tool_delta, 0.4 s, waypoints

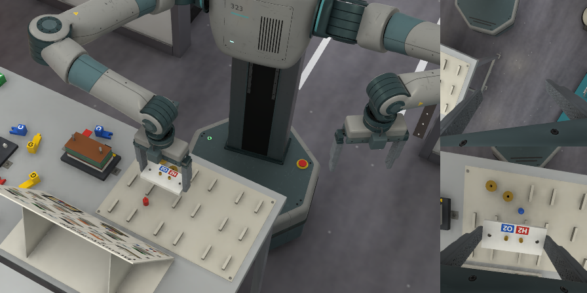R -117 1323 846, 0 100 0, 88 0 -47, 119. L 366 1188 802, 0 100 0, 100 0 8, 128. Base. Camera 2279, 2 81 58, 100 -2 0

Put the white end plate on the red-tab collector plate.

R502329482501500500495 L500500500 B500500500
